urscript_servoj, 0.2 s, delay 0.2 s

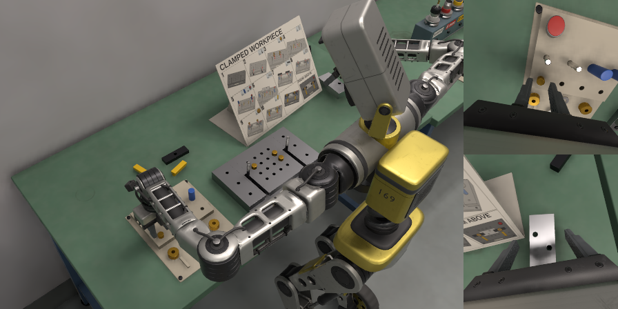R joints 101 91 -114 114 -111 52 31, 433 -428 56, 50 -1 -87, -2 -100 0, 93. L joints 80 87 -86 99 88 -84 7, 369 480 57, 0 0 -100, -8 -100 0, 33. Torso joints 409. Base. Camera -303 875 1185, 48 -48 -74, -71 -71 1
servoj([1.7695, 1.5947, -1.9949, 1.9927, -1.9329, 0.9020, 0.5451]) # right
rq_move(40) # right
servoj([1.3909, 1.5229, -1.5044, 1.7268, 1.5443, -1.4577, 0.1249]) # left
rq_move(180) # left
set_torso([0.409])
set_base([0.000, 0.000, 0.0000])

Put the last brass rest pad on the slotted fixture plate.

servoj([1.3588, 1.5158, -1.5227, 1.7184, 1.5350, -1.4086, 0.1251]) # left
set_base([0.000, 0.000, 0.0002])
